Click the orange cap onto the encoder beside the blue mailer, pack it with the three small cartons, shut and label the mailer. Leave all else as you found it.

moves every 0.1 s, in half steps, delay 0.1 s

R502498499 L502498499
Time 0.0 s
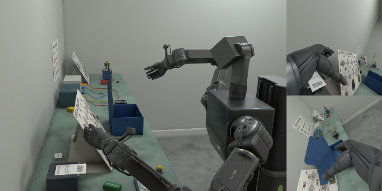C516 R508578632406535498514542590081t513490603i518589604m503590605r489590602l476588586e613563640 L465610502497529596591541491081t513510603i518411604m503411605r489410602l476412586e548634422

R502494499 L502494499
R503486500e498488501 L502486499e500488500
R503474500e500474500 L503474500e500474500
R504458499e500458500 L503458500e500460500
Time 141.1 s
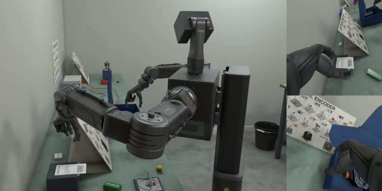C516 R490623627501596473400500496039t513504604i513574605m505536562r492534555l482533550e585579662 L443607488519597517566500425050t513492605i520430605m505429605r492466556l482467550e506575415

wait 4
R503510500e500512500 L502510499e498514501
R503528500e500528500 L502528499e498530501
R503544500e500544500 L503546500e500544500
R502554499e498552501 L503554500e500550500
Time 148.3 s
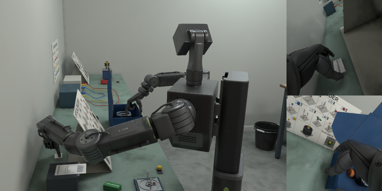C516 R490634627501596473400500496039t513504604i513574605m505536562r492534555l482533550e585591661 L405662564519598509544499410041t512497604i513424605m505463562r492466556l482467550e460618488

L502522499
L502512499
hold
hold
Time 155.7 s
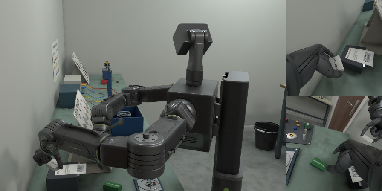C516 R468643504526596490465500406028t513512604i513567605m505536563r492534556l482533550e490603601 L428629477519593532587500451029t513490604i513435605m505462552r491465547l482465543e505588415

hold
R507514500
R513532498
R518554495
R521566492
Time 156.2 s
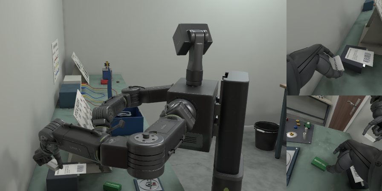C516 R469646504526596491465500406028t513512604i513567605m505536563r492534556l482533550e490604601 L428629477519593532587500450029t513490604i513435605m505462552r491465547l482465543e505588415

R523570491500502500500
R524568493e513554494
R523562494
R518556495
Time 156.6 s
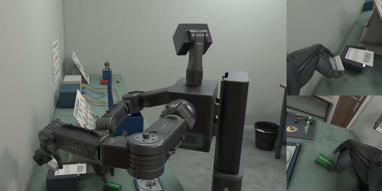C516 R472658503526596490464500407028t513512604i513567605m505536563r492534556l482533550e491610600 L428629477519593532587500450029t513490604i513435605m505462552r491465547l482465543e505588415

R515546497
R510536498e513536494
R509522499
hold
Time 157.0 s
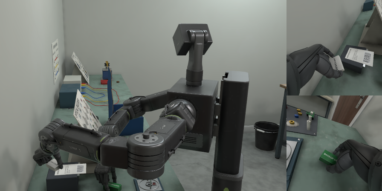C516 R474665502526596490464500407028t513512604i513567605m505536563r492534556l482533550e493617599 L428629477519593533587500451029t513490604i513435605m505462552r491465547l482465543e505588415

hold
hold
hold
Rt500506500i500495500
hold
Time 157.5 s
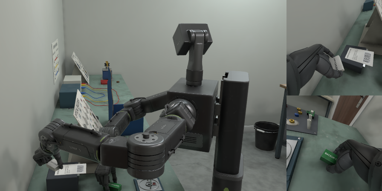C516 R474666502526596490464500407028t513512604i513567605m505536563r492534556l482533550e494619599 L428629477519593532587500450029t513490604i513435605m505462552r491465547l482465543e505588415

Ri500495500
Rt500504500i500495500
Rt500503500
Rt500503500i500495500
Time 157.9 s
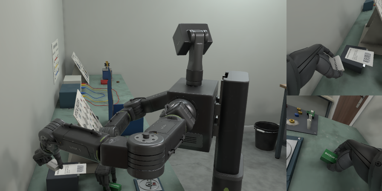C516 R474666502526596490464500407018t513518604i513561605m505536563r492534556l482533550e494619599 L428629477519593532587500450029t513490604i513435605m505462552r491465547l482465543e505588415

Rt500504500i500495500
Rt500501500i500499500
Rt500505499i500495499m500500499r500500499l500500499
Rt500510498i501490498m500500497r500500497l500500498
R503492500t500512497i501489497
R503482500t501513497i502487497m500500497l501500498
R501466502m500500497r500500498l501500498
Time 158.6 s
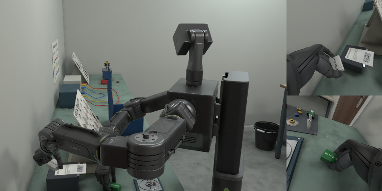C516 R474665502526596490464500407015t512520604i513558605m505536560r492534553l482533548e494619599 L428629477519593532587500451029t513490604i513435605m505462552r491465547l482465543e505588415

R501448502r500500498
R501430502m500500497r500500498l500500498
R503414500
R504410502m500500497r500500498l500500498
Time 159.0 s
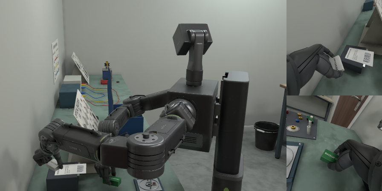C516 R474657502526596490464500407015t512520604i514558606m505536557r492534551l482533546e493615599 L428629477519593533587500450029t513490604i513435605m505462552r491465547l482465543e505588415

R504416502
R503436500
R503462500m500501498r500501498l500501498
R503482500
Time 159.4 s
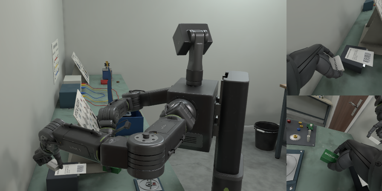C516 R474645502526596490464500407015t512520604i514558606m505536554r492534549l482533545e491609600 L428629477519593533587500450029t513490604i513435605m505462552r491465547l482465543e505588415

hold
hold
Rt502513497r499501499l500501500
R505498507
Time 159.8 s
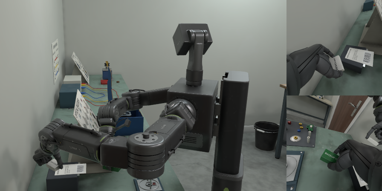C516 R474643502526596490464500407015t512520604i514558606m505537553r492535548l482534543e490608600 L428629477519593532587500450029t513490604i513435605m505462552r491465547l482465543e505588415

R507494531500506500500e505492531
R512490562500512500500e512488562
R517484595498518501500
R522478619500522500500
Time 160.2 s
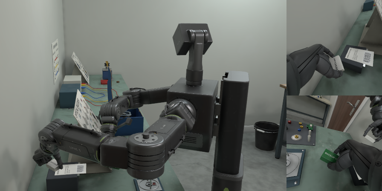C516 R475643507525596489460500408015t513520604i514558606m505537553r491536547l482535543e491607604 L428629477519593533587500450029t513490604i513435605m505462552r491465547l482465543e505588415

R524476632500526500500
R524476637500526500500
R526476638500526500500
R527476640502526499500e583482620
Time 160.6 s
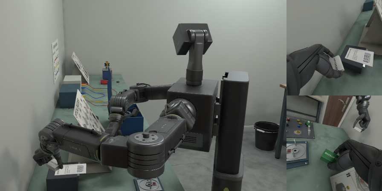C516 R478639528523596485448499415015t513520604i514558606m505537553r491536547l482535543e498605624 L428629477519593533587500450029t513490604i513435605m505462552r491465547l482465543e505588415

R527476640502526499500e595478619
R527476640502526499500e604478608 Lt502487499i501513498r500499500
R525476641500528497500e616478600
R525476641500528497500e624474591
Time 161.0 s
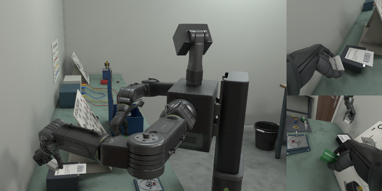C516 R482635550520596482435499424015t513520604i514558606m505537553r491536547l482535543e513603644 L428629477519593533587500450029t513490604i513435605m505462552r491465547l482465543e505588415

R525476641502528499500
R527476640500526500500
R527476640500526500500
R524476639500526500500
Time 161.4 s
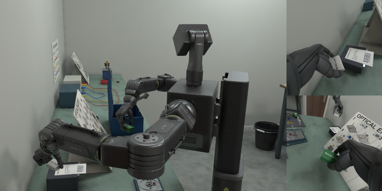C516 R485631573517596479424499435015t513520604i514558606m505537553r491536547l482535543e534599658 L428629477519593533587500450029t514490605i512435605m505462552r491464547l482465543e505588415

R521478639502526499500
R516484638502526499500
R501492638502526499500 Lt499487499
R487502638502528499500
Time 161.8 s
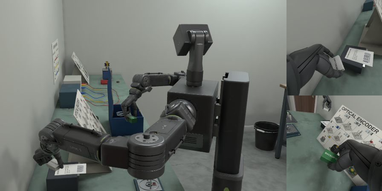C516 R488628595514596476416499447015t513520604i514558606m505537553r491536547l482535543e557595664 L428629477519593533587500450029t514490605i512435605m505462552r491464547l482465543e505588415

R474510638502528499500
R466514636500528500500t503512497r500501500
R460516635500528500500
R460518635500528500500
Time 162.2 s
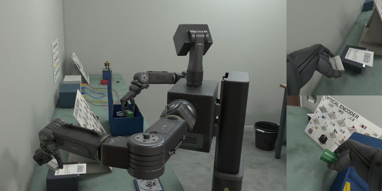C516 R484630617511596474408500460015t514520604i514558606m505537553r491536547l482535543e569594664 L428629477519593532587500451029t513490605i512435605m505462552r491464547l482465543e505588415

R460520635503526500500e501496502
R461520632503526500500
R463518621503524500500t500512497
R469514602501522502500
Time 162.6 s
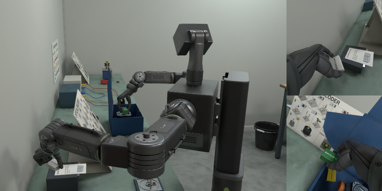C516 R477633638507596473403500474015t515520604i514558606m505537553r491536547l482535543e570594664 L428629477519593532587500451029t513490605i512435605m505462552r491464547l482465543e505588415

R479510568
hold
R498502514503504500500
hold
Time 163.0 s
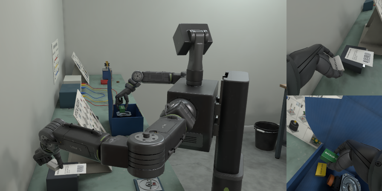C516 R473635649505596472402500481015t514520604i514558606m505537553r491536547l482535543e568594664 L428629477519593532587500451029t513490605i512435605m505462552r491464547l482465543e505588415

hold
hold
R502518499
R502540496
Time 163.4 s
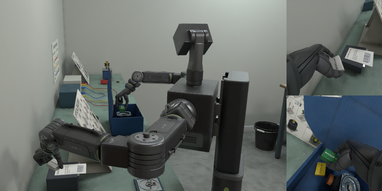C516 R473635650505596473402500482015t514520604i514558606m505537553r491536547l482535543e568594664 L428629477519593532587500451029t513490605i512435605m505462552r491464547l482465543e505588415

R501566494
R503580493t499512497
R504582495
R504576495
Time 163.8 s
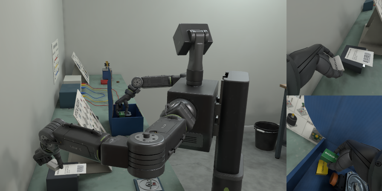C516 R473645649505596473402500482015t514520604i513558606m505537553r491536547l482535543e568596664 L428629477519593532587500451029t513490605i512435605m505462552r491464547l482465543e505588415

R504562495
R502550496
R502538496
R503528498
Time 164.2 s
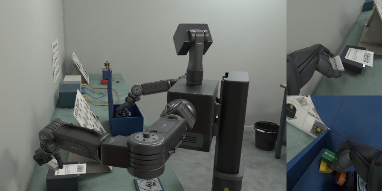C516 R473656648505596473402500482015t513520604i513558606m505537553r491536547l482535543e567599664 L428629477519593532587500450029t513490605i512435605m505462552r491464547l482465543e505588415

hold
hold
hold
R502500499
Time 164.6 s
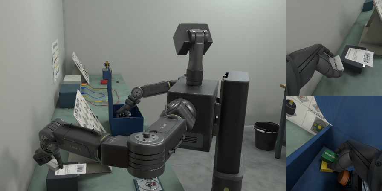C516 R473658648505596473402500482015t513520604i513558606m505537553r491536547l482535543e566600664 L428629477519593532587500451029t513490605i512435605m505462552r491464547l482465543e505588415

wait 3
Rt501509498i500490497
Rt500503499i500497499
Rt500499500i500501500
Rt500499500i501501500
Rt500498500i501502500
